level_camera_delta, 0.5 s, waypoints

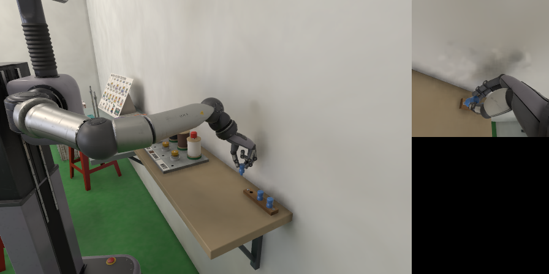R 110 366 677, 0 100 0, 100 0 3, 11, tips 13 26 105, 20 49 106, 5 50 106, -8 35 48. Base. Camera 462, 0 38 93, 100 1 0

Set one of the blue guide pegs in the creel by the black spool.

R382477614500482500489t502516495i498493497m499493497r499501499
